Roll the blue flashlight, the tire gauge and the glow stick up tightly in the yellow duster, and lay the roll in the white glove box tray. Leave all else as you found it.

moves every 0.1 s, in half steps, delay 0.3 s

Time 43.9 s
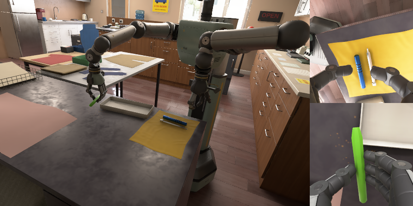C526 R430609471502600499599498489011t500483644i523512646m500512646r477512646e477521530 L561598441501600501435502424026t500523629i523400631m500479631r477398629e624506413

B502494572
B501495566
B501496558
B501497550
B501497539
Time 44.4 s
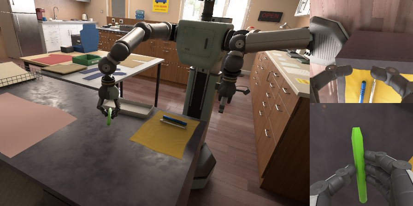C526 R457609431502600500598498517011t500483644i523512646m500512646r477512646e486521501 L592598440501600501459502409026t500523629i523400631m500479631r477398629e660506430

B500498528
B500499516
hold
hold
hold
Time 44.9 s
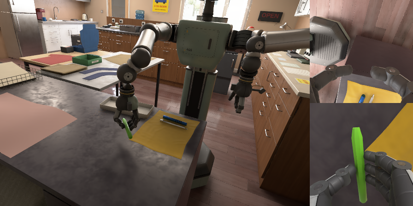C526 R479609412502600500594498534011t500483644i523512646m500512646r477512646e495521485 L610598443501600502476502403026t500523629i523400631m500479631r477398629e678506446

hold
hold
Lt500504504i500499499m500496504r500502502
Lt500518514i500507505m500482513r500510508
Lt500534518i500518512m500462517r500520514
Lt500543512i500518511m500458511r500524514
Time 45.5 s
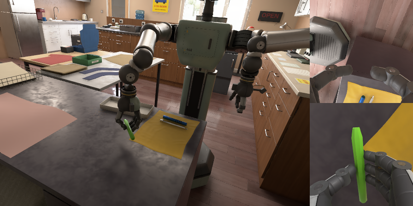C526 R480609411502600500594498535011t500483644i523512646m500512646r477512646e496521484 L611598443501600502476502403026t500523629i523400631m500479631r477398629e679506446

Lt500535504i500517508m500465503r500519510
Lt500522499r500511505
Lt500512498i500504500
hold
R501498506 Lt500501499i500500499r500502500
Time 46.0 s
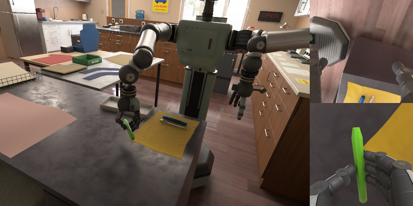C526 R480609411502600500594498535011t500483644i523512646m500512646r477512646e496521484 L611598443501600502476502403118t500567647i523424647m500431648r477423645e679506446

R510500513500494500500 L487502508500502500500t500496500i500504500m500504500r500505501
R524502522500488500500 L474508514500504500500t500492500i500507500m500508500r500508500
R541504538500480500500 L463512520500504500500t500490500i500510500m500510500r500510500
R559504549500470500500 L455514524500506500500t500490499i500510499m500510499r500510499
R572504555500462500500 L451514524500506500500t500492499i500511499m500510499r500510499
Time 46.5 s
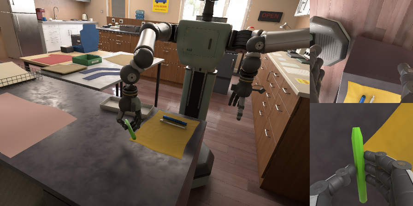C526 R482610412502600500593498538011t500483644i523512646m500512646r477512646e495520485 L609599444501600502475502403125t500572646i523429647m500429647r477429647e678506446

R579504558500460498500 L453516524500506500500t500494500i500510500m500510500r500510500
R581506560502460498500 L455516522498506502500t500494500i500511500m500511500r500511500
R581506562502460500500 L453516524500506500500t500494499i500511500m500511500r500511500e437494476
R581508560500460500500 L453516524500506500500t500493499i500512500m500512500r500512500
R579508558500460498500 L453514524500508500500t500492499i500511500m500511500r500512500
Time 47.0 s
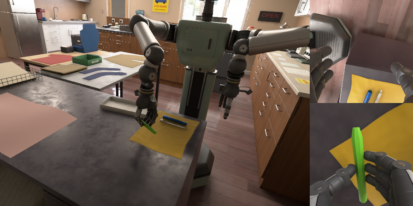C526 R500611425501600500577499564011t500483644i523512646m500512646r477512646e481512491 L597603450501600502470502404097t500560645i523445646m500445647r477445647e665505438

R570514553502464498500e511494494 L451514524500508502500t500491500i500512500m500512500r500512500
R558522545502470500500 L453516524500506502500t500491500i500512500m500512500r500512500
R542534532500480500500 L453516522500506500500t500490500i500512500m500512500r500512500
R523544518500490500500 L453516522500506500500t500490500i500512500m500512500r500512500
R508542509500496498500 L453514524498506500500t500490500i500505500m500505500r500505500
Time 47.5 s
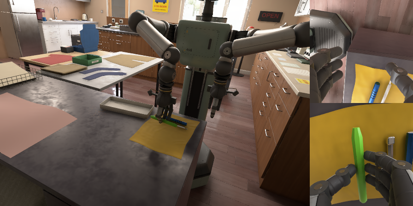C526 R520615439501600501549498587011t500483644i523512646m500512646r477512646e480510493 L584608456501600502464502407070t500550645i523462646m500462647r477462647e648505433

R503536506500498500500t500507498i500496499m500496499r500496499 L454516526500506500500t500489500i500505500m500505500r500505500
R500520502t500503499i500498499m500498499r500498499 L459514521500506502500t500488500i500503500m500504500r500504500
Rt500499500i500501500m500501500r500501500 L468510517t500488500i500503500
R500498502 L482504511t500498500r500502500
Rt500499500i500501500m500501500r500501500 L493502505500502500500t500496499i500504499m500503499r500503499
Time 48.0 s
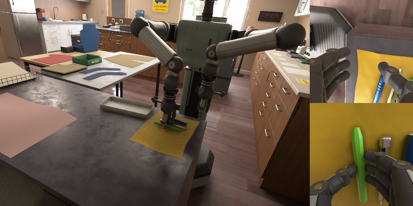C526 R525625443500600502542498591012t500483645i523512646m500512646r477512646e483515490 L572613461501600502459502409044t500536645i523474647m500474647r477474647e630508430

Ri500501500m500501500r500501500 Lt500498500i500501500m500501500r500501500
Rt500498500i500502500m500502500r500502500 Lt500499500i500499500
Rt500495500i500506500m500506500r500506500 Lt500497499i500501500m500501500r500501500
Ri500507500m500507500r500506500 Lt500498500i500499500m500499500r500499500
R500498500t500497500r500505500 Lt500499500m500499500r500499500
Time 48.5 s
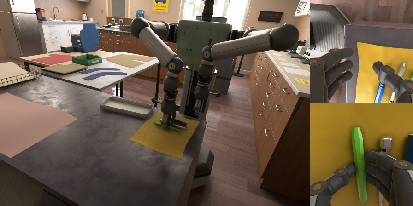C526 R525626443500600502543498590015t500481645i523514647m500514647r477514647e483516490 L568614463501600502457502410032t500528645i523478646m500478646r477478646e625510430

R500498498t500499500r500503500 L502498502t500497500i500501500m500501500r500501500
Lt500496499i500502499m500502499r500502499
Lt500501500i500499500m500499500r500499500
Lt500500501
Lt500500501i500499501
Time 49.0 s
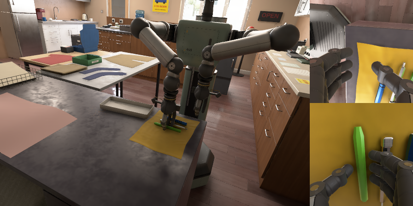C526 R525625442500600502543498590026t500477645i523521647m500521647r477520647e483516490 L569614463500600502457502410030t500526644i523478646m500478646r477478646e625510430

R500494502
R500480502
R501462504
R500446510
R498442525t500499500i500502500m500502500r500502500
R494454550
R490470575
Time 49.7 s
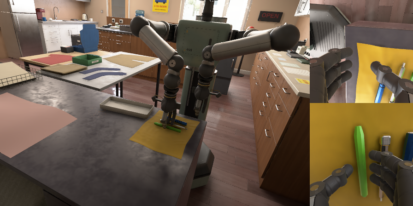C526 R525621442500600501543499590026t500477645i523521647m500521647r477521647e483513491 L569614463501600502457502410030t500525645i523477647m500477646r477477646e625510430

R489486591t500499500e451484536
R489496595e455490536
R490502599502500498500e454496538
R491500595
R492498588
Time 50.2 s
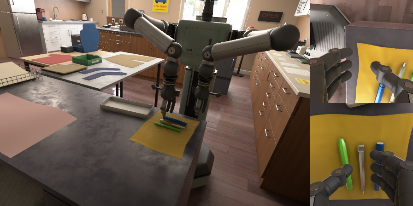C526 R523611457500600501543499590029t500476645i523523647m500523647r477523647e473506498 L569614463500600502457502410030t500525645i523477647m500477646r477477646e625510430

R493500578
R493500558
R496500537
R499498516
hold
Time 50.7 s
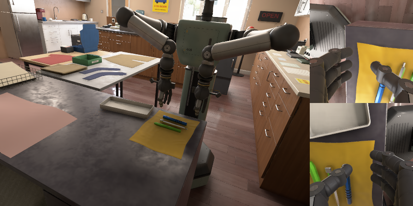C526 R521612481501600501543498590030t500476645i523523647m500523647r477523647e462505508 L569614463501600502457502410030t500525645i523477647m500477646r477477646e625510430

hold
R500516498500502500500 L501514496500502500500
R497532494500504502500 L501530492500504500500e494514499
R497544492500504502500 L500542490500504500500
R499548494500504500500 L500546490498504500500
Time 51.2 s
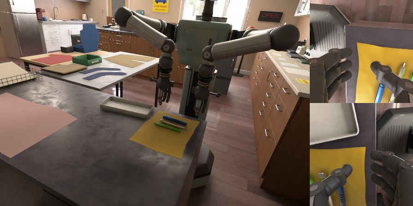C526 R520612486501600502543498590030t500476645i523523647m500523647r477523647e460505510 L569614463501600502457502410030t500525645i523477647m500477646r477477646e625510430

R500542498e506526489 L501544496
R500532502 L502534500
R502518502 L502518502500500500500
hold
hold
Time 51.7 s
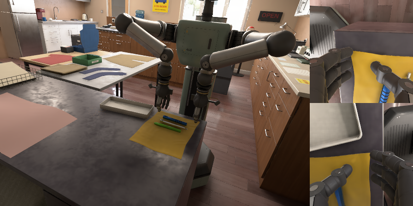C526 R519623484501600502546498589030t500476645i523523647m500523647r477523647e461513507 L569625460501600501455502411030t500525645i523477647m500477646r477477646e623516429

hold
hold
R500500502 L500500502
R500502502 L500502502
R500504502 L500504502
R500506502
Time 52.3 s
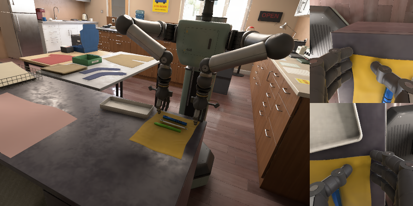C526 R519626484501600502545498589030t500476645i523523647m500523647r477523647e462515506 L569627460501600501455502411030t500525645i523477647m500477646r477477646e623518429

R500506502 L501504504
R500506502
Lt500501500
hold
Rt500498501
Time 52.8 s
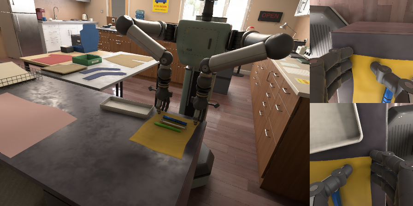C526 R519626484500600501545499589029t500476644i523523647m500523647r477523647e462515506 L569628460501600501455501411030t500524645i523477647m500477646r477477646e623518429

L500504502
Rt500500501i500498500m500498500r500498500 Lt500500501i500502500m500501500r500501500
Rt500503501i500495500m500495500r500495500 Lt500496501i500505500m500505500r500504500
Rt500504501 Li500505500
R501504504i500495500m500495500r500495500 L501502504t500496500i500505500m500505500r500504500
Rt500505500i500495500m500495500r500495500 Lt500495500i500505500m500505500r500504500
R503502506t500505500i500495500m500495500r500495500 Lt500495500i500505500m500505500r500504500
Rt500505500i500495500m500495500r500495500 Li500505500m500505500r500504500
Rt500505500i500495500m500495500r500495500 Lt500495500i500505500m500505500r500504500
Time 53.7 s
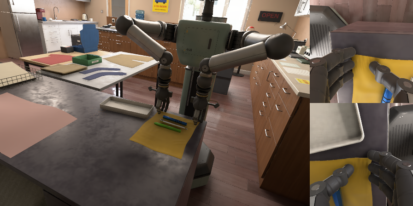C526 R519626483500600501546499589022t500479645i523518647m500518647r477518647e462515506 L569628460501600501455501411023t500522645i523482647m500481646r477480646e623518429

R501504504t500505500i500495500m500495500r500495500 Li500505500m500505500r500504500
Rt500505500i500495500m500495500r500495500 Lt500495500i500505500m500505500r500504500
Rt500505500i500495500m500494500r500495500 Li500506500m500505500r500504500
Rt500505500i500495500m500494500r500494500 Lt500496500i500506500m500505500r500505500
Rt500499500i500494500m500493499r500494500 Lt500496500i500506500m500505500r500505500
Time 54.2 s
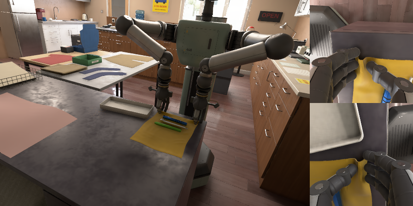C526 R519626483500600501545499589009t500484645i523511647m500511647r477511647e462515506 L569628460501600501455501411011t500517645i523489647m500488647r477486646e623518429

R501502504t500499500i500494500m500492499r500494500 Lt500498500i500506499m500506499r500505500
Rt500501500i500497500m500496499r500497500 L502504502t500501500m500507499r500505500
R500504502t500505499i500499499r500499499 Li500503500m500508499r500505500
Rt500509497i500498498m500496497r500498498 L502504502r500505500
Rt500510496i500497498m500494497r500497498 Lt500498500i500499500m500503499r500501500
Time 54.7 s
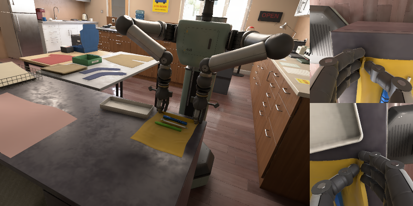C526 R519626484501600502545498589001t500487645i523504647m500506647r477503647e462515506 L569627460501600501455501411004t500514645i523497647m500492648r477492647e623518429

Lt500494498i500502499m500505498r500501499
L502502498t500491497i500503498m500506497r500502498
L502502500t500490496i500504498m500508496r500503498
Lm500507497
hold
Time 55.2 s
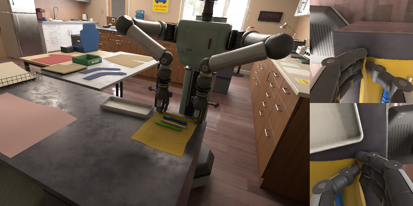C526 R519626484501600501545498589000t500489644i523500645m500506647r477501645e462515506 L569627461501600501455502411004t500515645i523500646m500494648r477497646e623518429

hold
hold
R498488498 L497486496
R494472491 L494472491
R489464482 L491464483
R486468474 L488466476
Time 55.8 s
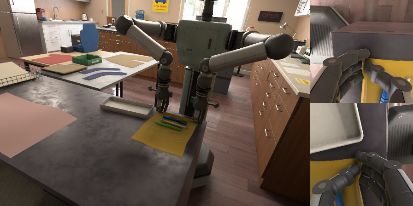C526 R519626484501600502545498589000t500489644i523500645m500507647r477500645e462515506 L569627460501600501455502411000t500512644i523503645m500494647r477499645e623518429

R482480466 L482478466
R479488459 L479490461
R477496457 L479496459
R477498457 L479496459
R479500459 L479496461
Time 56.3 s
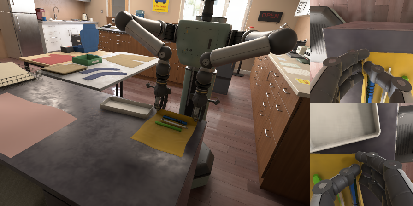C526 R516619476501600502545498589000t500489644i523500645m500507648r477500645e461510508 L565620453501600501455502411000t500512644i523503645m500494648r477499645e624513430

R479498459e507496493 L479498461
R477498459e511496490 L479498461
R477498457e511498490 L479498461
R479500457 L479498459e480494503
R479500457 L479498459
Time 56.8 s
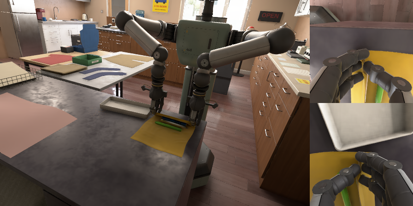C526 R509619465501600502545498589000t500489644i523500645m500507648r477500645e462510507 L559620442501600501454502411000t500512644i523503645m500494648r477499645e622513430

R479502461 L479498459
R480508465 L481500461
R485516472 L482504463
R491520481 L482508466
R494512491 L486516474
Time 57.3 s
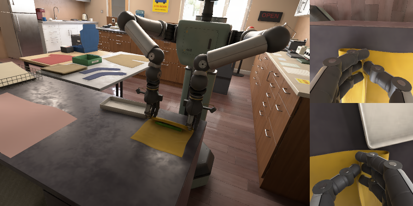C526 R503619453501600502545498589000t500489644i523500645m500507648r477500645e465510504 L553620430501600501454502411000t500512644i523503645m500494648r477499645e617512430

Rt500508497 L491518483
Rt500504498i500504501m500497498r500503500 L497512492500500500500t500497499i500495501m500502498r500497501
Rt500496500i500512502m500505499r500512501 Lt500503500i500486502m500494499r500489501
Rt500491500i500517501m500510499r500517501 Lt500507501i500482502m500489499r500484501
Rt500490501i500515501m500511499 Lt500509501i500483501m500488499r500486501
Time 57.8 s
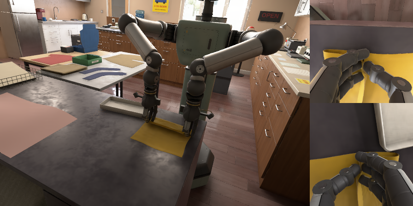C526 R501623449501600502545498589000t500490644i523500645m500507648r477500645e466513502 L549623422501600501454502411000t500512644i523503645m500494648r477499645e612515431

Rt500493501m500508500 Lt500506501m500492500
hold
hold
hold
hold
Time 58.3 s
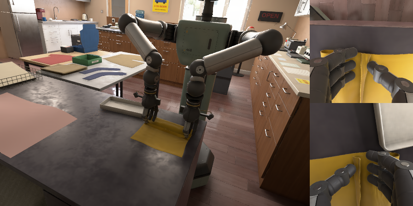C526 R501622449501600502545498589018t500481645i523517647m500518646r477517646e466513502 L549624422501600501454502411019t500519645i523483646m500483646r477483647e612515431

L500496502
R500486502 L500480500
R500470500t500498500i500501500m500501500r500502500 L500462498t500502500i500498500m500498500r500499500
R494456489t500495500i500505500m500505500r500505500 L491448483t500505500i500495500m500495500r500495500
R486454476r500505500 L482448463t500505500
R474466454 L465468435502500500500
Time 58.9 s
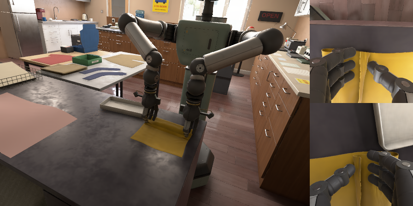C526 R501621449501600502545498589020t500481645i523518647m500518646r477518646e466512502 L549621422501600501454502411019t500519645i523482646m500482646r477482647e612514431

R463484435 L456492416
R457496424 L453504411
R457498422e556512456 L456504416
R462498429 L467502437
R465498437500500502500 L479498457498500502500
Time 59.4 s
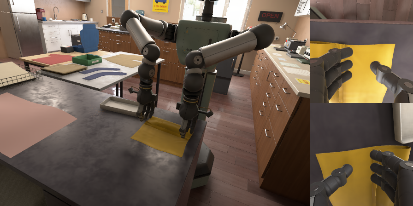C526 R494613437501600502545498589029t500476645i523523647m500523646r477523646e469508500 L541613406502600503454503411029t500524645i523477646m500477646r477477647e604511434

R474500452 L490498477
R484496466e540538473
R491498485e524526486
Re511516492
hold
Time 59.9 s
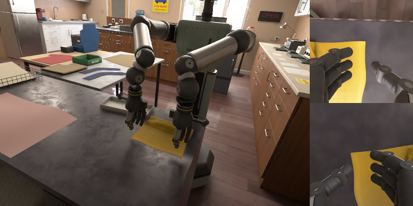C526 R485613420501600503545497589029t500476645i523523647m500523646r477523646e484513490 L534614393501600503454503411029t500524645i523477646m500477646r477477647e586518441

hold
hold
R500498502
hold
L505498505
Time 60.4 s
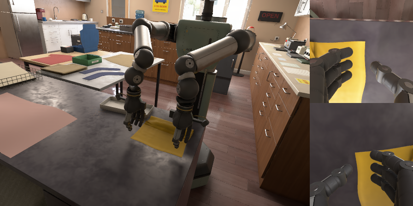C526 R484613419501600503545497589029t500476645i523523647m500523646r477523646e486516489 L534614393501600502454502411029t500524645i523477646m500477646r477477647e586518441

hold
hold
hold
R509512503 L509512507
R514528502 L513528508
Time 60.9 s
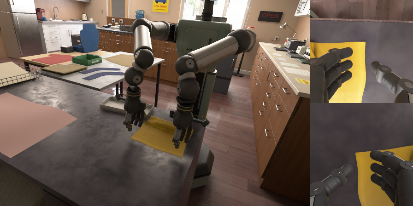C526 R484613418501600503546497589029t500476645i523523647m500523646r477523646e486516489 L534614393501600502454502411029t500524645i523477646m500477646r477477647e587518440

R516542501500500498500 L515542508
R512546502 L513546504500498500500
R509542503 L507544505
R505534503 L503532506500500500500
R501518504 L503516504
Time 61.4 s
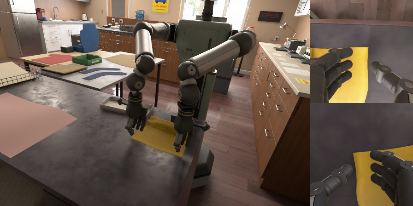C526 R486620418502600503546497589029t500476645i523523647m500523646r477523646e487520488 L536621394501600502454503411029t500524645i523477646m500477646r477477647e589520439

hold
R501498504 L503500504
hold
hold
hold
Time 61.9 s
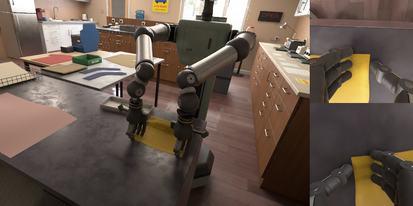C526 R487626418502600502546497589029t500476645i523523647m500523646r477523646e489525487 L537627394501600502454503411029t500524645i523477646m500477646r477477647e588525439

hold
R503498506t500499500
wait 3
R501500504
R501502504 L503502504
R501506504 L503506504
L503506504
R501506506 L503506504
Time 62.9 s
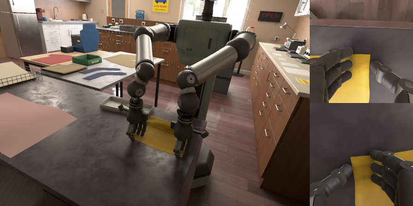C526 R487626418502600502546497589030t500475645i523523647m500523646r477523646e489525487 L537627394501600502454503411029t500524645i523477646m500477646r477477647e588525439

L503508504
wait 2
Rt500500501i500498500m500499500r500499500 Lt500500501i500501500m500501500r500502500
Rt500504501i500494500m500495500r500495500 L503506506t500496500i500505500m500505500r500505500
L503504506
Rt500505500i500494500m500495500r500495500 Lt500496500i500505500m500505500r500505500
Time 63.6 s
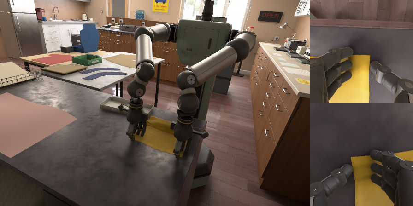C526 R487626418501600502546498589029t500476644i523523647m500523646r477523646e489525487 L537628394501600502455502411028t500523644i523477646m500477646r477477647e588526440

Rt500505500i500494500m500495500r500495500 Lt500496500i500505500m500505500r500505500
R503504508t500506500i500494500m500495500r500495500 Lt500496500i500505500m500505500r500505500
Ri500494500m500495500r500495500 Lt500496500i500505500m500505500r500505500
Rt500506500i500494500m500495500r500495500 L505502505t500496500i500505500m500505500r500506500
Rt500506500i500494500m500495500r500495500 Lt500496500i500505500m500505500r500506500
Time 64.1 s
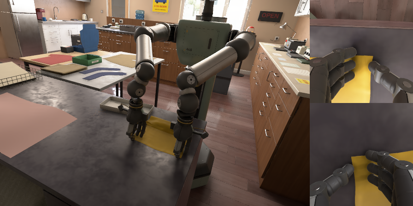C526 R487626418501600501546498589020t500479645i523515647m500516647r477516647e488525487 L536628393501600502455502411019t500520645i523484646m500483647r477483647e588526440

Rt500506500i500494500m500495500r500495500 Lt500496500i500505500m500505500r500506500
Rt500506500i500494500m500495500r500495500 L503504504t500496500i500505500m500505500r500506500
Rt500506499i500494499m500495500r500495500 Lt500496500i500505500m500505500r500506500
Rt500506499i500494499m500495500r500495500 Lt500496500i500505500m500505500r500506500
Rt500506500m500495500r500495500 Lt500495500i500505500m500505500r500506500
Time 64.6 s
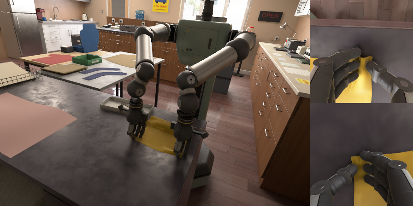C526 R487626418501600502546498589006t500485645i523507647m500509647r477509647e489525487 L537628394501600502454502411008t500516645i523491647m500490647r477490647e588526439

R501506506t500505500m500495500r500495500 Lt500495500i500505500m500506500r500506500
Rt500505500m500495500r500496500 Lt500495500i500504500m500506500
R501506506t500506499 Lt500494499m500502499
Rt500507499 L505504503t500496498i500502499m500504498r500503498
Rt500506499m500497499 Lt500492496i500503498m500506497r500504498
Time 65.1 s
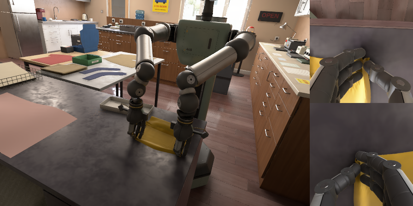C526 R487626418502600502546498589000t500491646i523500646m500504647r477502647e489525487 L536628394501600502454502411000t500513646i523498647m500495648r477497647e587526440

R501506506t500506498i500499500m500495498r500497499 Lt500489496i500504498m500509497r500505498
Rt500509496i500497499m500492497r500495498 Lt500489495
R501504506t500512494i500496498m500490496r500495497
hold
Li500501500
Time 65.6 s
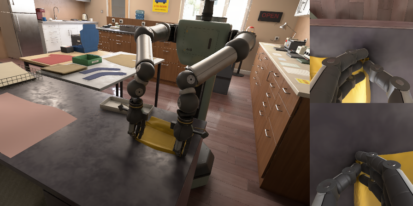C526 R487626418502600502546498589000t500492646i523500646m500505648r477500647e489525487 L536628394501600502454502411000t500512645i523502645m500494648r477502646e587526440

Lt500490496
Rr500498500
hold
R503502508 L505502505
R504488513t500510495 L508488511
R508470521498502502500m500490496 L511470518
R516450534 L517452532
R525444551 L526442546498500500500r500501499
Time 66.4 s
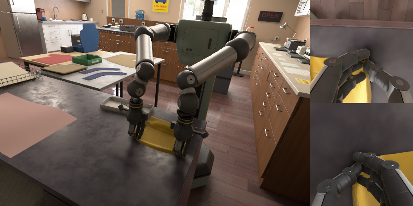C526 R487626418502600502546497589000t500493646i523496644m500505648r477497645e489525487 L537628394501600502454503411000t500512645i523504645m500494648r477502646e588526439

R531456566 L533454562
R537474577 L536470573
R538488581t500501500i500508502m500498498r500508502 L537486579
R540494583 L538494581
R540496585 L540498583
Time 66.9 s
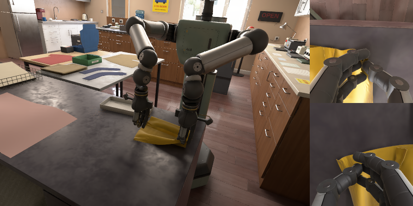C526 R492615429500600501546499589000t500494645i523496644m500506649r477496645e475514495 L542617404501600501455501411000t500511645i523504645m500494648r477504645e602515434

R540496585e472492529 L540496583e537494494
R538498585t500502499 L538498583e532494497
R538500583m500496498 L538500581
R536506573 L534508571
R531514562 L528516558
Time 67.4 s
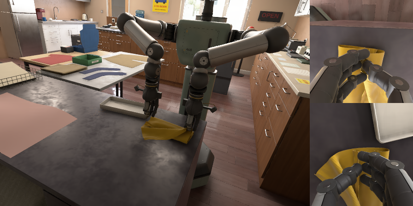C526 R503613451500600501546499589000t500493646i523504646m500507648r477503647e464511505 L552615425501600502455502411000t500511645i523504645m500494648r477504644e618512430

R525520551t500503499i500499500 L524520547500502498500
R521522543 L521522539
R519526539 L518528537
R518530537t500502499 L518530536
R517528532 L517528532
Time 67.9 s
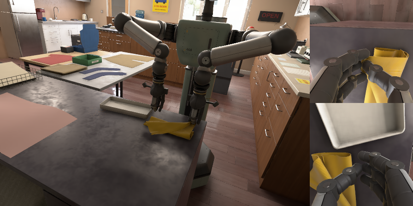C526 R511616469500600501546499589000t500493646i523504646m500507648r477503647e459513509 L560617443501600502454502411000t500511645i523504645m500494648r477504644e623513429

R514522526i500501500 L512522526m500509496
R509514517t500498500i500504501m500500499r500504500 L507512515t500495497i500495501m500504497r500494501
Rt500492500i500510501m500506499r500510500 Lt500503499i500485502m500495498r500485502
Rt500488500i500513500m500510499r500513500 Lt500509500i500483502m500489499r500482502
Rt500489499i500511499r500511500 Lt500510500i500483501m500489499r500483501
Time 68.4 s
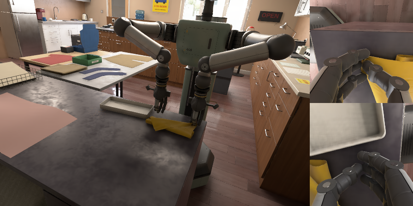C526 R516623477500600502546498589000t500493646i523503646m500507648r477503647e459518508 L564625451501600502454502411000t500511645i523504645m500494648r477504644e624519429

Rr500507500 Lr500489501
Ri500504500 Lt500504500
Rt500498500 Lm500499500
hold
hold
